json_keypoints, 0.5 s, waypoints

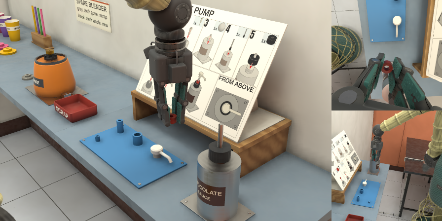R 533 -426 201, 2 1 -100, 48 -88 0, 21. Camera -241 -538 599, 88 14 -45, 15 -99 -2
{"arm": {"points": [530.9, -426.2, 320.6, 523.1, -407.8, 200.6, 542.6, -443.5, 200.7]}}

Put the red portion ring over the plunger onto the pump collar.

{"arm": {"points": [479.3, -508.9, 369.6, 471.4, -491.9, 249.5, 489.8, -525.6, 249.7]}}
